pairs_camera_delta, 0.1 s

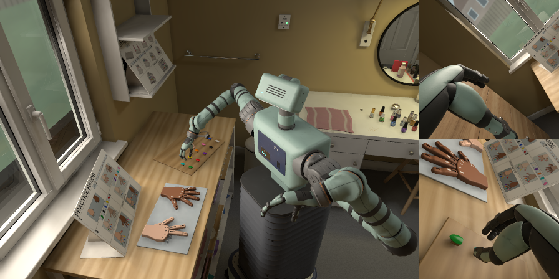R -123 97 1729, 2 82 57, -73 40 -55, 23, tips 13 22 104, 18 57 105, 4 57 105. L 194 212 870, -39 76 51, 92 30 26, 81, tips 13 10 103, 18 -89 104, 3 -90 105. Base. Camera 1930, -3 -82 -58

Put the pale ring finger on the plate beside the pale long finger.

R: position x=+3 y=-29 z=+47 rotation rx=+0.7 ry=+4.0 rz=+2.5 thumb thumb_x=+0 thumb_y=+0 thumb_z=+0 index index_x=+0 index_y=+0 index_z=+0 middle middle_x=+0 middle_y=+0 middle_z=+0 | L: position x=+0 y=+0 z=+0 rotation rx=+0.0 ry=+0.0 rz=-0.1 thumb thumb_x=+0 thumb_y=+0 thumb_z=+0 index index_x=+0 index_y=+0 index_z=+0 | base forward=+0 left=+0 turn_left=+0.0
